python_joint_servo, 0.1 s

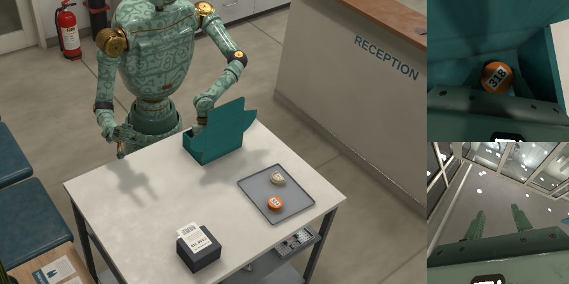R joints 15 15 19 106 136 -24 43, 575 -388 242, 85 11 52, 22 82 -52, 54. L joints 87 3 -97 74 70 -71 80, 603 -74 21, 49 -20 -85, -38 -93 1, 56. Torso joints 262. Base. Camera 1746 -956 1466, -56 45 -69, 58 81 5
right.servo_j([0.254, 0.261, 0.337, 1.848, 2.372, -0.422, 0.748])
right.gripper.move(0.054)
left.servo_j([1.512, 0.051, -1.693, 1.285, 1.224, -1.236, 1.402])
left.gripper.move(0.056)
torso.move(0.262)
base.move(0.000, 0.000, 0.000)

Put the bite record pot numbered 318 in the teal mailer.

right.servo_j([0.256, 0.260, 0.338, 1.845, 2.372, -0.425, 0.746])
left.servo_j([1.503, 0.051, -1.694, 1.275, 1.217, -1.220, 1.383])
left.gripper.move(0.046)
